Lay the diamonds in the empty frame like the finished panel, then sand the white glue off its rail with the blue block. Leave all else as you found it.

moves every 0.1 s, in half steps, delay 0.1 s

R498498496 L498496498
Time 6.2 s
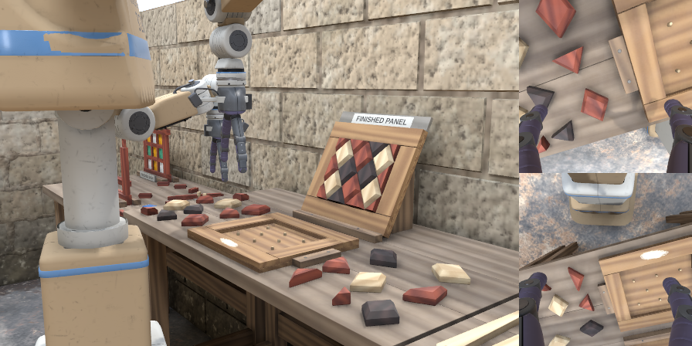C510 R484544524500600500471500596126t500426646i500574647e500457477 L470567622500600500529500404126t500575646i500426647e420528579

B503503505
B510511517
B519522534
B527532548
B533539559
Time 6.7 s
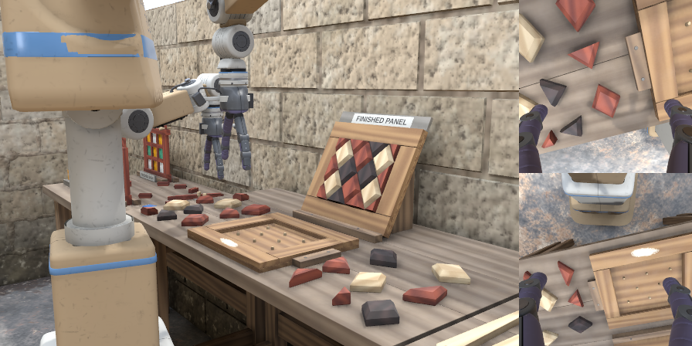C510 R486544539500600500462500593126t500426646i500574647e505457495 L463566635500600500538500407126t500575646i500426647e417527590

B536542563
B535542563
B532538557
B525530545
R499496491 B516518528
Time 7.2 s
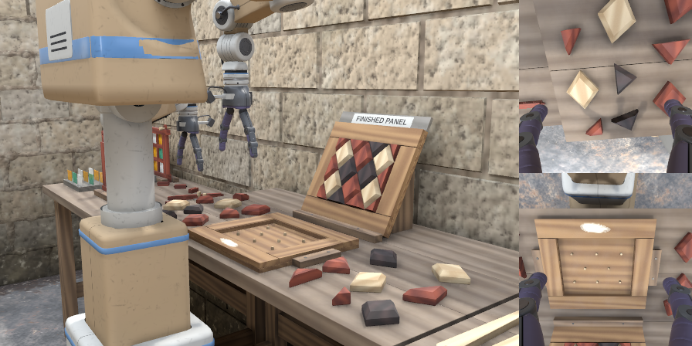C510 R484544578500600499444501583126t500426646i500574647e513457537 L441567668500600499556499417126t500575646i500426647e406528611

B506508511
hold
hold
hold
hold
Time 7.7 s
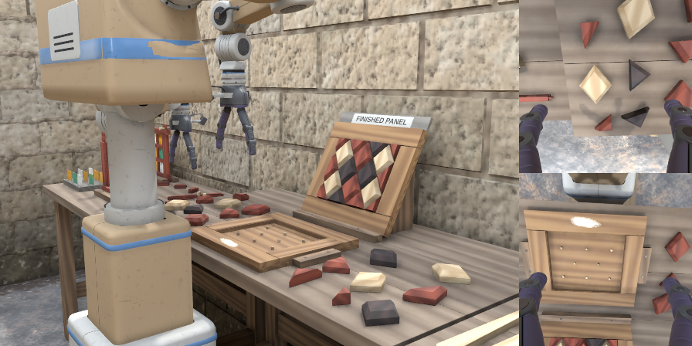C510 R483544580500600500442500582126t500426646i500574647e513457541 L439566669500600500558500418126t500575646i500426647e405528613

hold
hold
hold
hold
hold
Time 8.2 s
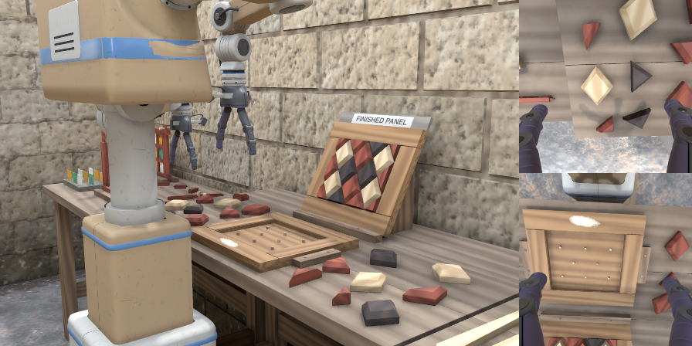C510 R483544581500600500442500582126t500426646i500574647e513457541 L439567669500600500558500418126t500575646i500426647e405528613

hold
E492501
E471504
E441507
E408511
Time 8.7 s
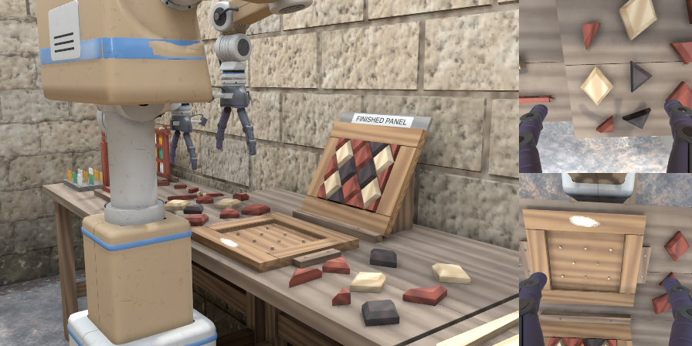C510 R483544581500600500442500582126t500426646i500574647e513457541 L439567669500600500558500418126t500575646i500426647e405528613

E379515
E358518
E346519
E343519
E351518
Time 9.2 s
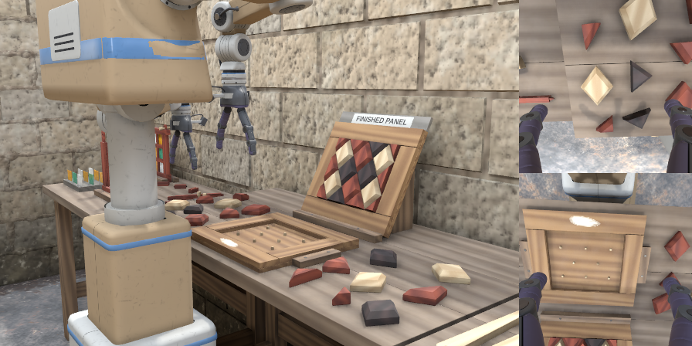C510 R483544581500600500442500582126t500426646i500574647e513457541 L439567669500600500558500418126t500575646i500426647e405528613

E371516
E399513
E433508
hold
hold
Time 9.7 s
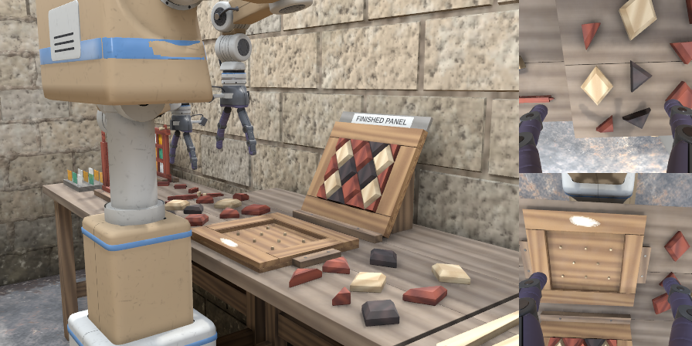C510 R483544581500600500442500582126t500426646i500574647e513457541 L439567669500600500558500418126t500575646i500426647e405528613

hold
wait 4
L500496497
L504492501502504501500
L512488504506510502500
L520482509512516504500
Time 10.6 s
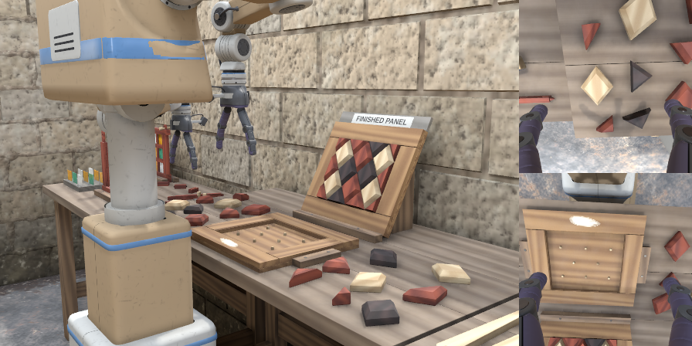C510 R483544581500600500442500582126t500426646i500574647e513457541 L439566670499600501556501417126t500575646i500426647e405527614

L528476512515522506500
L536470515518528505500
L542466517521532508500
L549464517526538511500
L552462517530544513500
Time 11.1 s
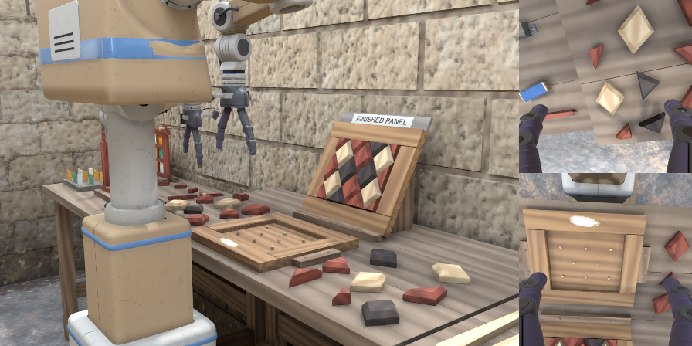C510 R483544581500600500442500582126t500426646i500574647e513457541 L449560675495598518534519408126t500575646i500426647e405525621

L553462515533550516500
L552462517538556519500
L547468516543564523500
L538478515545570527500
L529494508543578533500
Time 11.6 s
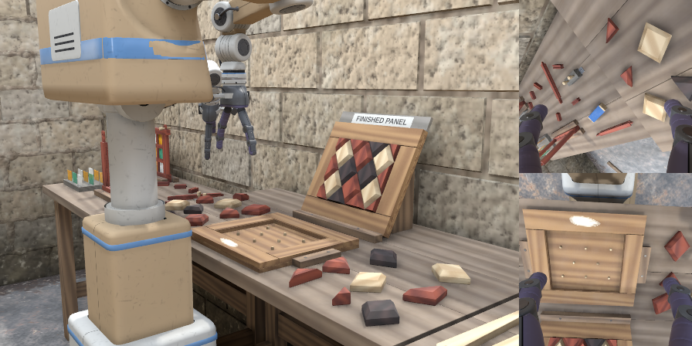C510 R483544581500600500442500582126t500426646i500574647e513457541 L462551681496585553480551417126t500575646i500426647e400519634

L524508497541590536500
L527518482532600537500
L540514467520606538500e478436565
L562496453512612535500e502426563
L572472446508606530500e519420557
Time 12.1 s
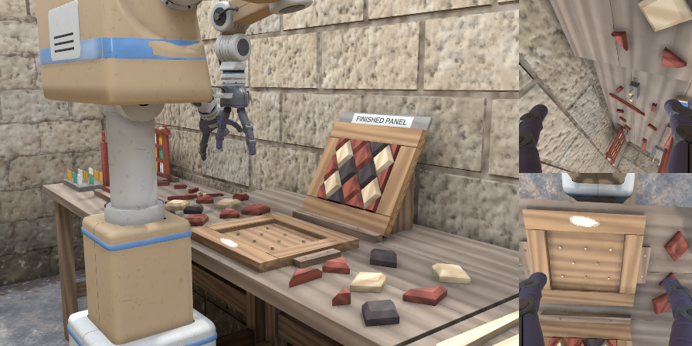C510 R483544581500600500442500582126t500426646i500574647e513457541 L472553678528568567415550485126t500575646i500426647e393502652

L567458447506594526500e526418550
L549456451506584526500e526416543
L524458456508578530500e521414537
L498464464507572535500e514412532
L474470474505564538500e506416526
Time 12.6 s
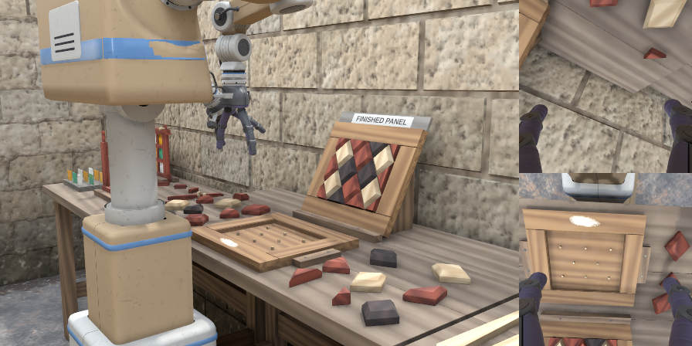C510 R483544581500600500442500582126t500426646i500574647e513457541 L485545665552576539422524558126t500575646i500426647e398480663

L453474484504556539500e498418520
L438476488501548540500e491424516
L427476493500542539500e489426509
L419474497497536539500e485434507
Re500502503 L416474497495528535500e482444502
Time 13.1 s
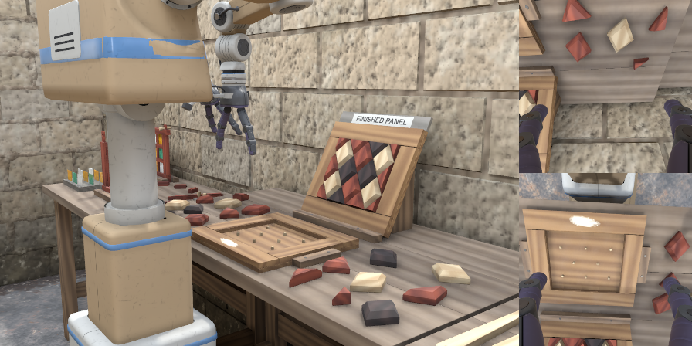C510 R483544581500600500442500582126t500426646i500574647e513457541 L468540663536591520452500588126t500575646i500426647e394460666

Re500502503 L417474496491524533500e478450499
L419474494491520530500e483454496
L425474491490516528500e483460496
L432474489490512525500e482470497
L442476489489510519500e486476495
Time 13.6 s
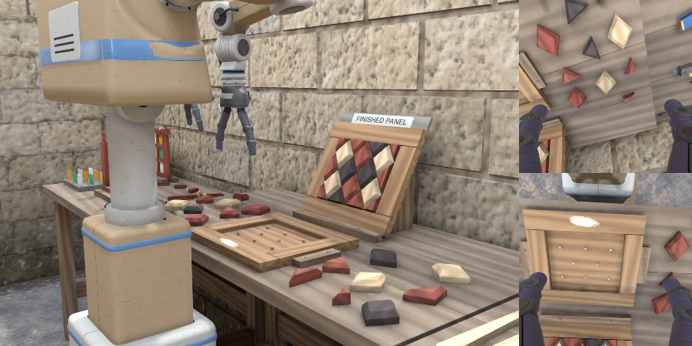C510 R483544581500600500442500582126t500426646i500574647e513457541 L446535662513599508469496595126t500575646i500426647e387450665

L452480488490508518500e487480498
L459482488491506513500e493484495
L471486489493504510500e494490498
L481490492e500492497
L492492494498500503500e503494500
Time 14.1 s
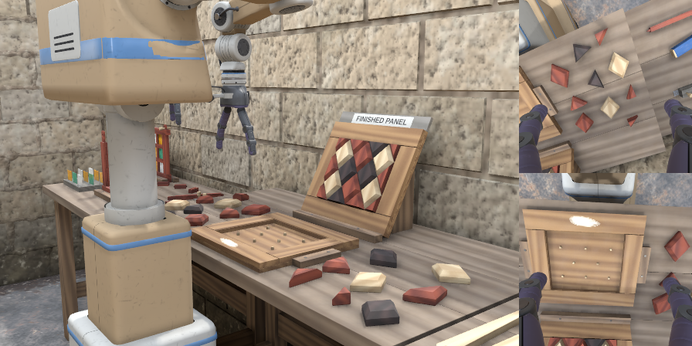C510 R483544581500600500442500582126t500426646i500574647e513457541 L434532660501600500475500597126t500575646i500426647e384446664

hold
hold
hold
hold
hold
L497494493
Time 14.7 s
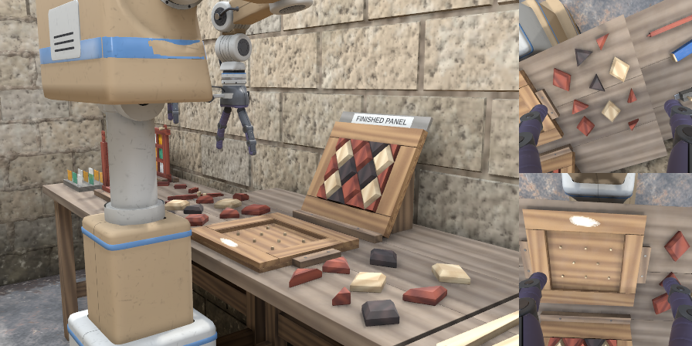C510 R483544581500600500442500582126t500426646i500574647e513457541 L434531660500600499475501597126t500575646i500426647e384446664

L499494492
hold
hold
R501496496
R505494489
R513490478500498500500e517480490
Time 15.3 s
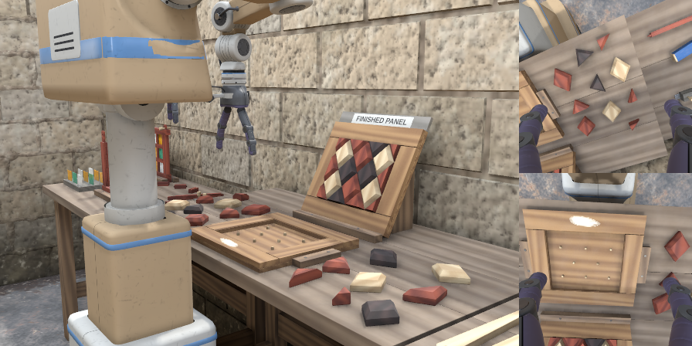C510 R483544581500600500442500582126t500426646i500574647e514457540 L434531659500600499475501597126t500575646i500426647e384446664

R533482453500496500500e537458472
R553474425500492500500e557436450
R572468397500490500500e577436422
R583466382499488502500e585448401
R586470377499488502500e583466385
